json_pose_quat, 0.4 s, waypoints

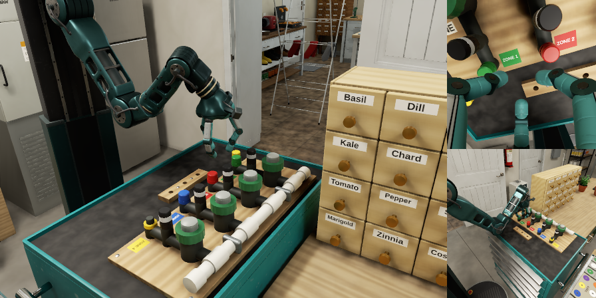R 516 183 97, 2 1 -100, -52 -86 -2, 42, tips 0 -29 152, 26 15 153, -25 15 152. Base. Camera 1226 -330 504, -73 54 -42, 61 79 -4
{"arm": {"position": [0.516, 0.183, 0.097], "rotation": [0.007, -0.963, 0.268, -0.010], "gripper": 0.042, "thumb": [0.000, -0.029, 0.152], "index": [0.026, 0.015, 0.153], "middle": [-0.025, 0.015, 0.152]}, "base": [0.000, 0.000, 0.000]}

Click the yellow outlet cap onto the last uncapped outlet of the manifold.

{"arm": {"position": [0.432, 0.304, 0.055], "rotation": [0.001, -0.968, 0.249, 0.000], "gripper": 0.043, "thumb": [0.000, -0.030, 0.153], "index": [0.026, 0.016, 0.152]}}
